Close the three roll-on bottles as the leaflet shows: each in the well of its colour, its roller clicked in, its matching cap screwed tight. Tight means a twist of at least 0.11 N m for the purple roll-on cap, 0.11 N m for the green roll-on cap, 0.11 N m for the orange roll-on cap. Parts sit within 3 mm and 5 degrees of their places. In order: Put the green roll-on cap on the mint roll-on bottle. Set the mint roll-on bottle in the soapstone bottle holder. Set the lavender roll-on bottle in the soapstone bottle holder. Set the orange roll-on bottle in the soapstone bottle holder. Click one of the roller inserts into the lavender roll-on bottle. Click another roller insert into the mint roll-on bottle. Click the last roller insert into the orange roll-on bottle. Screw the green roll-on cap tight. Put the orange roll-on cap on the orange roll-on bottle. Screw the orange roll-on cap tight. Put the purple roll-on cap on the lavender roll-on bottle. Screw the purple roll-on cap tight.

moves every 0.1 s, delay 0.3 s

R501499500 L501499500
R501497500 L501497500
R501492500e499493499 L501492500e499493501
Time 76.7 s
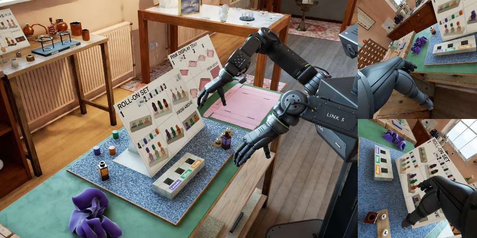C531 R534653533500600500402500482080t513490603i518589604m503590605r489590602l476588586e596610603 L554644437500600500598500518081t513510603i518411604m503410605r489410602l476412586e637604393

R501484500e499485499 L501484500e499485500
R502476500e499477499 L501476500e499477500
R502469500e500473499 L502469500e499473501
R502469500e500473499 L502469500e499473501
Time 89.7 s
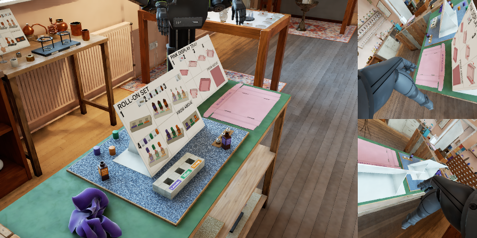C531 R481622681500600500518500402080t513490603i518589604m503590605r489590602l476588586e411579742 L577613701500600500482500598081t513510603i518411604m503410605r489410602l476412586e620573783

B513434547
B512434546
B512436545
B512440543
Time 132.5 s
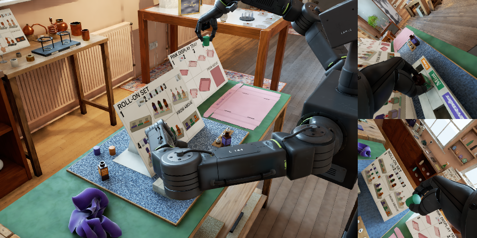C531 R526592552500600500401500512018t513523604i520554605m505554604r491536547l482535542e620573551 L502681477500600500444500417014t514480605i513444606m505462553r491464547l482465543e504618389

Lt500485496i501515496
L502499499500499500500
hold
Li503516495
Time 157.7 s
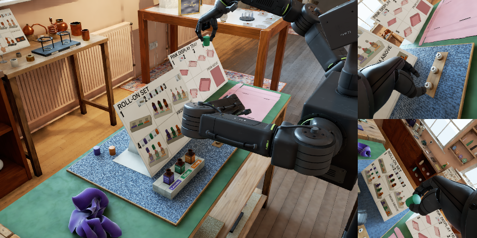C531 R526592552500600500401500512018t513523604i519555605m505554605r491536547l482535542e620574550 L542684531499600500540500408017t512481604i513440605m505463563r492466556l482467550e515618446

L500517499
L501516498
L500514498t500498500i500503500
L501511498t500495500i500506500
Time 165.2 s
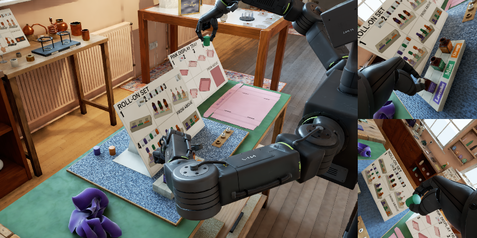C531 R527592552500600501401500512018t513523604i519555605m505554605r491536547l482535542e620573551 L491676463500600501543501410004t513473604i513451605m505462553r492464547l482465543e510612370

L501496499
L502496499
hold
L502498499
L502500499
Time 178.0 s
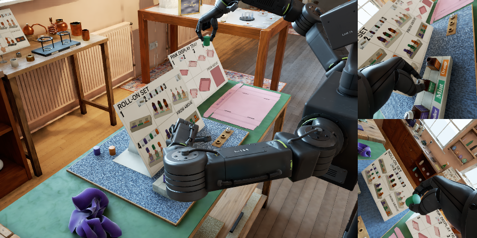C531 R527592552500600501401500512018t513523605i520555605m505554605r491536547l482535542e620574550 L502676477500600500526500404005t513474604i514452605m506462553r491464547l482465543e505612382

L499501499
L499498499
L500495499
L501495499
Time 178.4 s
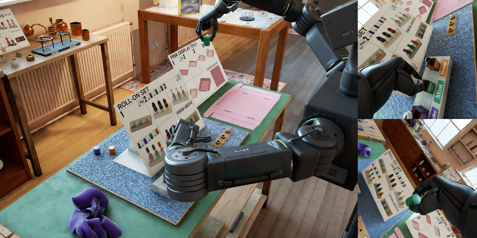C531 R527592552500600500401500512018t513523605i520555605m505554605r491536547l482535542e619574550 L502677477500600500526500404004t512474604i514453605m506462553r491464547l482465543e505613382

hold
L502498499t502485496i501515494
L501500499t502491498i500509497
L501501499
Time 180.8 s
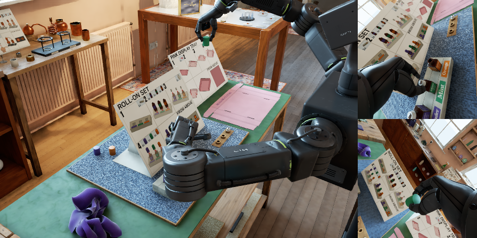C531 R526592552500600500401500512018t513523605i520555605m505554605r491536547l482535542e620574550 L502673477500600500527500404014t512479605i513443606m506462555r492465549l482466544e505612381

L531497542500504500500m500500503r500500503
L539505553500505500500t500499500r500500502
L545509559500505500500t500501500i500499499
L548512562501505500500
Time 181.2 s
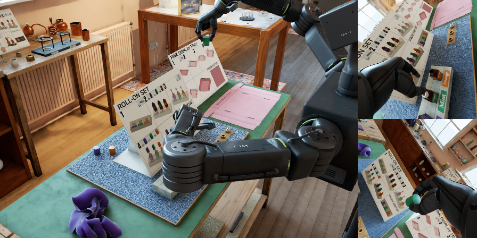C531 R526592552500600501401500512018t513523605i520555605m505554605r491536547l482535542e620574550 L506667483500600500524500403015t513480604i513441606m506464561r492466554l482467548e504609385

L549512562501505500500e507509573
L550513562501505500500e513511573
L549513562501505501500e521510572
L549514562502505501500e527514570
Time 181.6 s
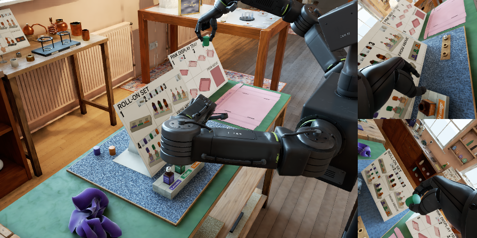C531 R526592552500600500401500512018t513523605i520555605m505554605r491536547l482535542e619575550 L521670504501600499518499402016t512481604i513441605m506463562r492466555l482466549e502610408

L548513562502505500500
L548513562502504500500
L545514558501504500500
L541515552501503500500
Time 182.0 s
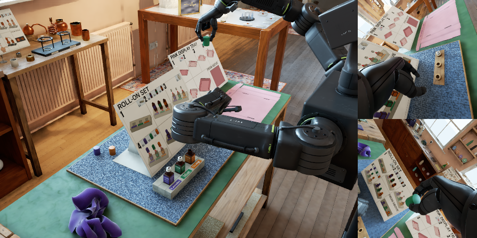C531 R526592552500600501401500512018t513523605i520555605m505554605r491536547l482535542e620574551 L538675527500600499512499401017t512481604i513440605m506463562r492466555l482466549e508613434

Rt500514496 L531515539502503500500e535529533
L520515525e525531519
L509512511e514527508
hold
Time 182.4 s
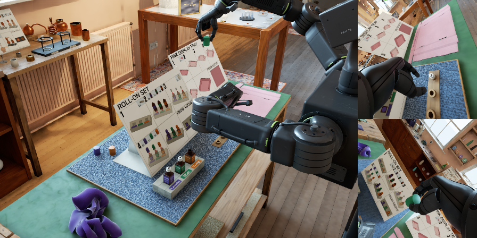C531 R527592552500600500401500512018t513523605i520555605m505554605r491536547l482535542e620573551 L553680547501600499507499400017t512481604i513440605m506463562r492466555l482466549e522619455

L501502500
hold
hold
hold
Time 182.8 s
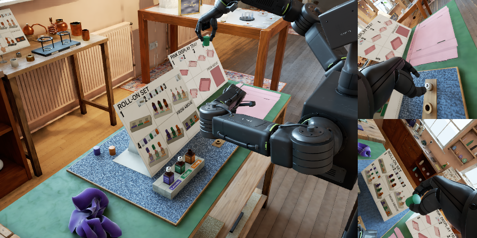C531 R526592552500600500401500512018t512524605i520555605m505554605r491536547l482535542e620574550 L556684552501600500506500400017t512481604i513440605m506463562r492466555l482466549e529627460

hold
L499499497
L499499496
L499499497
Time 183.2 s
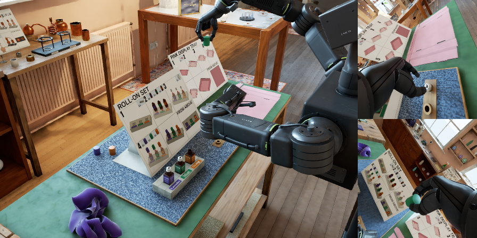C531 R527592552500600500401500512018t512524605i520555605m505554605r491536547l482535542e620574550 L556684552500600500506500400017t512481604i513440605m506463562r492466555l482466549e529628460

hold
hold
hold
L500504498500500501500
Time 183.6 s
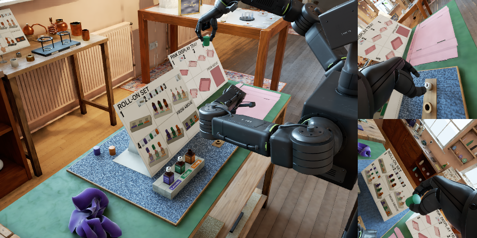C531 R526592552500600500401500512018t512524605i520555605m505554605r491536547l482535542e620574550 L556684552500600501506501400017t512481604i513440605m506463562r492466555l482466549e528628459

L500508499499500501500e505511501
L500514499e507520500
L500516499e507524497
L500517498e506522496
L500515498t500497500i500501500l501501501e506518498
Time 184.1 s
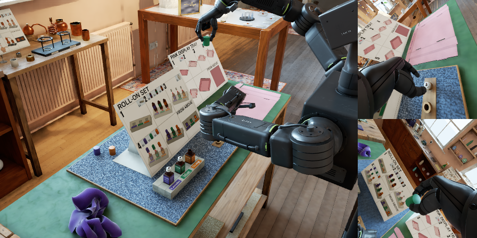C531 R526592552500600500401500512018t512524605i520555605m505554605r491536547l482535542e620574550 L556686552500600500506500400017t512481604i513440605m506463562r492466555l482466549e529629459

L500511498t500495500i500503500
L500507498t500495500
L500503499t500495500i500503500
Rt502514496 L500502498t500496500i500503500
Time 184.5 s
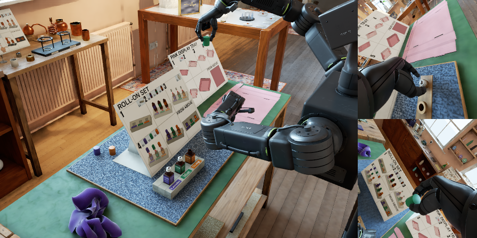C531 R526592552500600500401500512018t512524605i520555605m505554605r491536547l482535542e620574550 L556692552500600499506499400016t512480604i513441605m506463562r492466555l482467550e531636459

Lt500496500i500503500
Lt500496500i500503500
Lt500499500i500503500
Lt500501500i500503501
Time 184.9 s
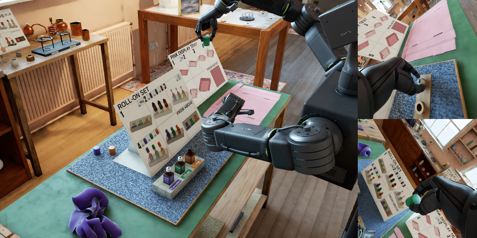C531 R527592552500600500401500512018t513524605i520555605m505554605r491536547l482535542e620574550 L556693552500600500506500400008t513475605i513444605m506463562r492466555l482467550e532638458

Li500504501
Lt500499500i500501500
Lt501490497i501508497m500500499r500500499l500500499
Lt502481494i503515494m500500497r500500497l500500498
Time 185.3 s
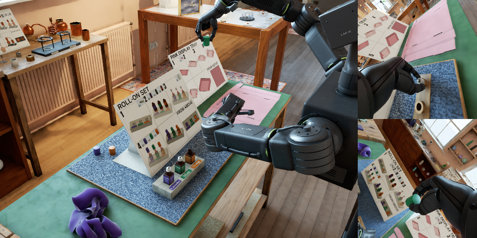C531 R526592552500600500401500512018t513524605i520555605m505554605r491536547l482535542e620574550 L556694552500600500506500400006t513474605i513447606m506463562r492466555l482467550e532638458

Lt503477491i504520491
L501499499t502478491m500500497l501500498
Li503521491m500500497r500500498l501500498
Lr500500498
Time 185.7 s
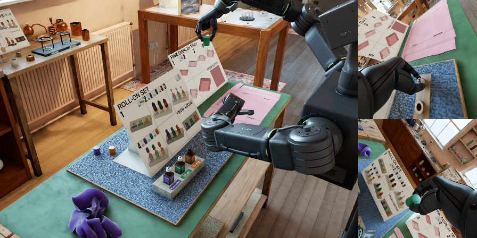C531 R526592552500600500401500512018t513524605i520555605m505554605r491536547l482535542e620574550 L556694552500600500506500400003t513472604i514449605m506463561r492466554l482467549e532638458

Lt502485495i502514495m500500497r500500498l500500498
Lt504483494i500516493r500500498l500500498
Lt506482493i499517492m500500497r500500498
L500498499t507481493r500500498l500500498
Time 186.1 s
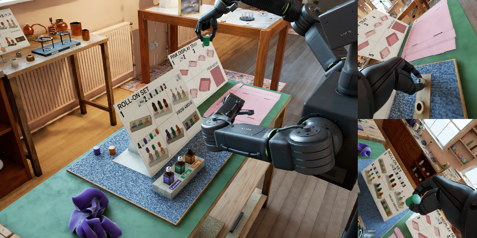C531 R526592552500600500401500512018t513524605i520555605m505554605r491536547l482535542e620574550 L556693552500600500506500400002t510471604i517450605m506463557r492466551l483467546e532638458

L500493498t508480492i501518492m500500498r500499498l500499498
L499486498t507479492m500499498
L498476495t505478491
L494469490t502484495i502512496r500499499l500499499
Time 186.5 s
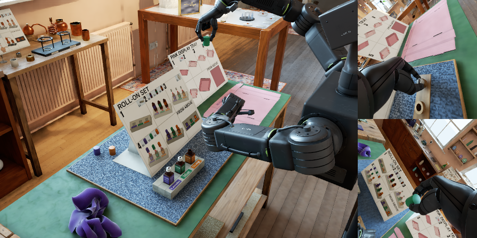C531 R527592552500600500401500512018t513524605i520555605m505554605r491536547l482535542e620574550 L556693552500600499506499400003t511472604i513450605m506463554r492467549l482467544e532638459

L485469478t499490497i501508498
L476474466500499500500t499488496i501510497
L466479453t499486495i502514495r499499499e461489458
L460482444t500484494i503517493e459489448
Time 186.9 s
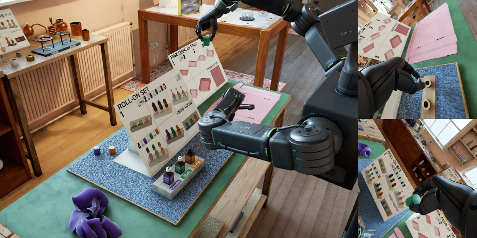C531 R527592552500600500401500512018t513524605i520555605m505554605r491536547l482535542e620574550 L554685550500600500506500400003t515471604i513449605m506462553r492465548l482466543e529635457

L456484438t501482493i504519492e460488440
L455485437499499500500t501480492i504520491
L455485437t501479491i503521491
L455485437t502479491
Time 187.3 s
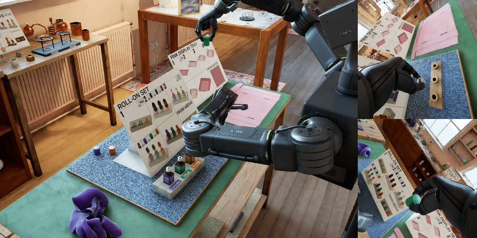C531 R526592552500600500401500512018t513524605i520555605m505554605r491536547l482535542e620574550 L543678534499600501507501400003t514471604i513449605m506462553r491464547l482465542e516631444

L455485437
L456486438499499499500e489487432
L460490444e494486438
L466494453
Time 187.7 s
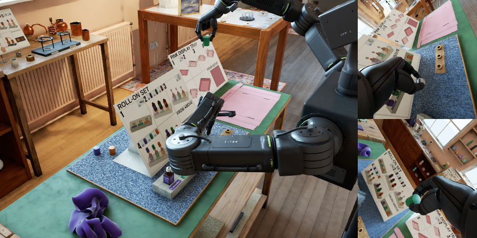C531 R526592552500600500401500512018t513524605i520555605m505554605r491536547l482535542e620574550 L527673512499600501508501400003t513471604i514449605m506462553r491464547l482465542e506628420

L477501467
L487505480
L494506491
hold
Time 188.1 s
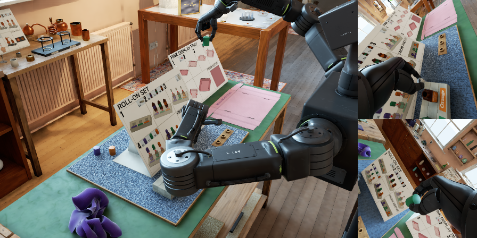C531 R526592552500600500401500512018t513524605i520555605m505554605r491536547l482535542e620574550 L514669493500600501509501400003t513471604i513449605m506462553r491464547l482465542e503624398

hold
hold
hold
hold
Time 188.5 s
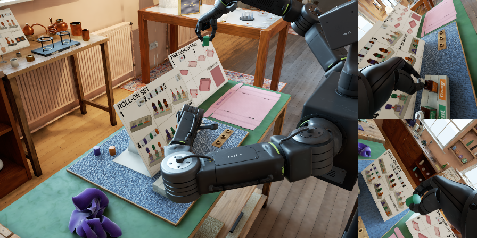C531 R526592552500600500401500512018t513524605i520555605m505554605r491536547l482535542e620574550 L511671490500600500509500400003t513471604i513449605m506462553r491464547l482465542e504624392

hold
L502500501
hold
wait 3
L501501498
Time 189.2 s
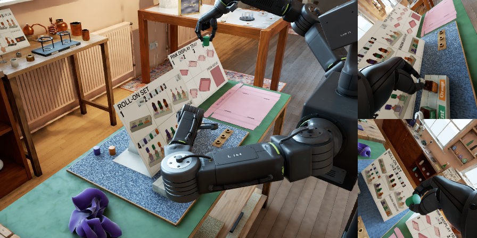C531 R526592552500600500401500512018t513524605i520555605m505554605r491536547l482535542e620574550 L511671490500600500509500400003t513471604i513449605m506462553r491464547l482465542e504624393

L500503498500500501500t504479491
L500505498
L500506498
L501506499
L501506499
L501505500
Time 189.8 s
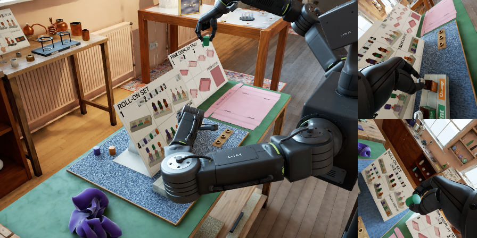C531 R526592552500600500401500512018t513524605i520555605m505554605r491536547l482535542e620574550 L511672490499600500509500400003t514471604i513449605m506462553r491464547l482465542e504624393

L501505499
hold
hold
hold
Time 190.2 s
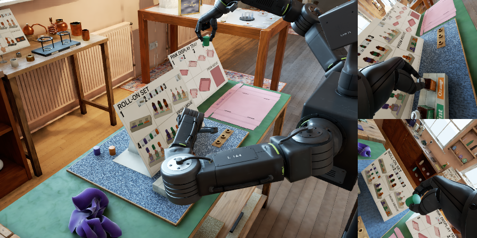C531 R526592552500600500401500512018t513524605i520555605m505554605r491536547l482535542e620574550 L511675490499600500509500400003t515471604i513449605m506462553r491464547l482465542e504625393

L501503500
L501506500
L501508499t501479491i504520491
L501509499
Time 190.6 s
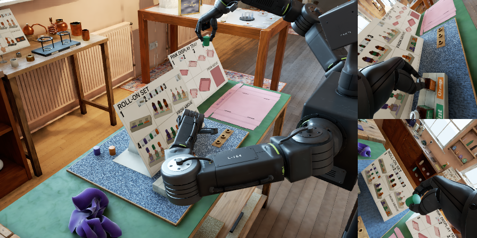C531 R526592552500600500401500512018t513524605i520555605m505554605r491536547l482535542e620574550 L511675490499600500509500400003t515471604i513449605m506462553r491464547l482465542e504626392

L501510499
L501511499
hold
L501509499
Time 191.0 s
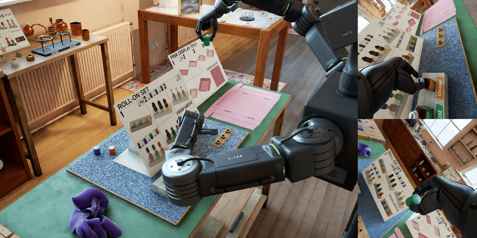C531 R527592552500600501401500512018t513524605i520555605m505554605r491536547l482535542e620574550 L511676490499600500509500400003t514470604i513448605m506462553r491464547l482465542e504626393

L501506499
L501503499
L501499499
L501496499
L501495499
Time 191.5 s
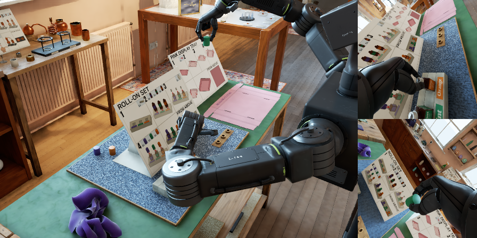C531 R527592552500600501401500512018t513524605i520555605m505554605r491536547l482535542e619574550 L511676490499600501509501400003t514471604i513448605m506462553r491464547l482465542e504626393

hold
L502498499
L502501499
hold
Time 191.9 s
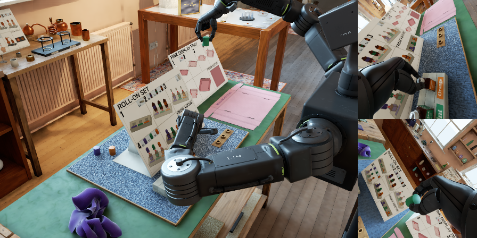C531 R526592552501600500401500512018t513524605i520555605m505554605r491536547l482535542e620574550 L511675490499600500509500400003t514471604i513449605m506462553r491464547l482465542e504626393

hold
hold
hold
Rt503514495i498493498
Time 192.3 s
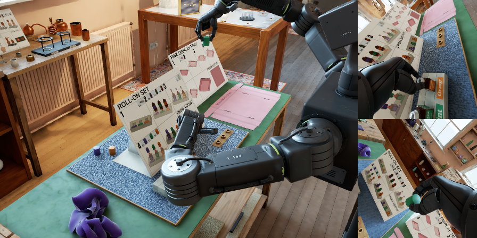C531 R526592552500600501401500512018t513524605i520555605m505554605r491536547l482535542e620574550 L511675490499600500509500400003t514471604i513449605m506462553r491464547l482465542e504626392

Lt501484494i503516494
Lt500494498i501506498
Lt500501500i500499500
Rt500513496 Lt500501500
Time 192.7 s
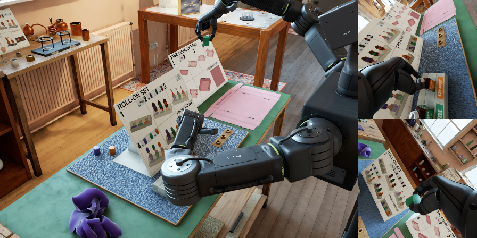C531 R526592552500600500401500512018t513524605i520555605m505554605r491536547l482535542e620574550 L511676490499600500509500400003t514471604i513449605m506462553r491464547l482465542e504626392

Lt500502500i500499500
Lt500502500i500498500
hold
hold
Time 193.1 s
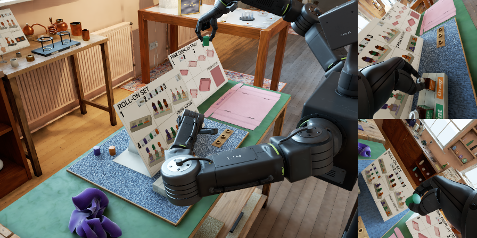C531 R526592552500600500401500512018t515524604i519556605m505554605r491536547l482535542e620574550 L511675490499600500509500400006t514472604i513447605m506462553r491464547l482465542e504626392

R501500499 L501499500t500504500i500497500m500501502r500500501l500500501
R500503495500497500500t499513496m500494497 L501494500t499506500i499496500m500500505r501503503l500502504
R498508490500494500500 L501487499m499500506r500502505l500501503
R495516482500488500500 L499477497m499500505r500501503l501501505
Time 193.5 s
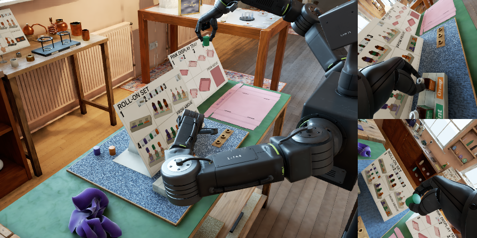C531 R526592552500600500401500512018t514524604i519556605m505554605r491536547l482535542e620574550 L511675490499600500509500400008t514474604i513445605m506462553r491464547l482465542e504626392

R492524473500482500500 L495470494500500501500r500500502
R489532463500475500500 L487471486500500502500m500500502r500499503l501501503
R487539456500470500500 L478477477500501504500m500500502l500501502e503486478
R486542452499468501500 L467482465500501506500r500499503l500500502e506486467
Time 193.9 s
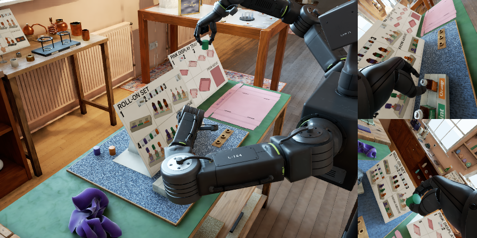C531 R525596548501600501400501503018t513524604i519556605m505554604r491536547l482535542e619575551 L511670490499600500509500400016t513480604i512441605m505463559r491466551l482467547e504625392

R485544451499468501500 L458485456499502507500t499504500i500497500m500500502r500500502l500500501e509486461
R485545450499468500500 L453487450499502508500t499508500i500493500
R484545450499468500500e467527493 L450487449499502508500t500507500
R484546450499468500500e464527489 L450488449500502508500t500505500m500500501
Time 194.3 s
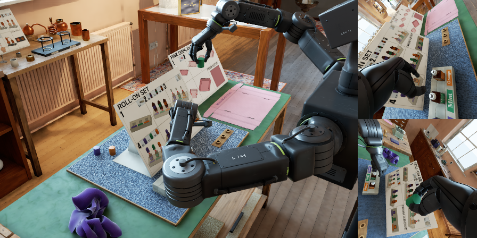C531 R520609533500600501405501468018t513524604i519556605m506554604r491536547l482535542e614582553 L502662481494600500508500400016t513480604i512440605m505463560r492466554l482467550e505619385

R485546450499469501500 L451488450499501507500
R485546450499470501500 L456489454499501506500
R485546451500471500500 L463490461499501505500
R485546451500471500500 L473493472500501504500
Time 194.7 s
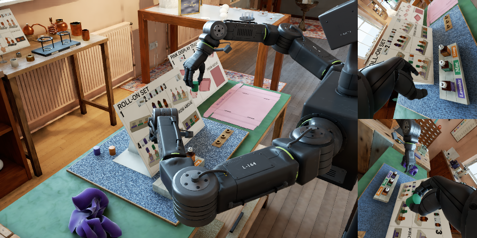C531 R514626515500600501425501434018t513524604i519556605m506554604r491536547l482535542e603592551 L484658463484599500506501400026t512487604i512434605m505463562r492466555l482467550e510616370

R485546450500472500500e459531465 L482495482500500503500
R485547450499473501500e462529461 L492497491
R485547451499475501500 L498498496
R487544456500479501500
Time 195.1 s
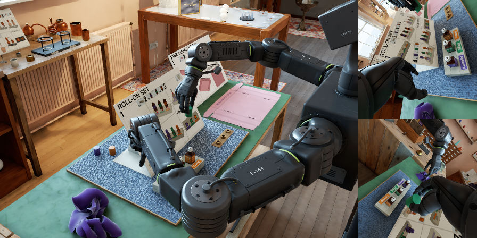C531 R509642498501600501453501412018t513524604i519556605m506554604r491536547l482535542e589603543 L471655450479598500504501400027t512488604i512433605m505463562r492466555l482467550e515615362

R490539463500484501500
R494531475500490501500 L502499501
R498522486500494500500
R501511495
